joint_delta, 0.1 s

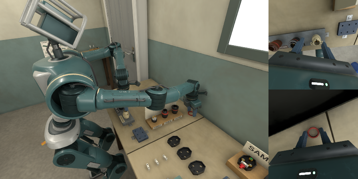R joints 81 21 -96 39 -93 68 -151, 662 -259 15, 17 -3 -99, -17 -99 0, 43. L joints 97 -1 -100 107 -87 78 -94, 291 -84 101, 0 -1 -100, -36 -93 1, 60. Torso joints 340. Base. Camera 103 -684 598, 33 79 -53, 90 -43 -8

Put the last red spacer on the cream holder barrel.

R501501500501500500501489 L502540494501500499551500 B500500500
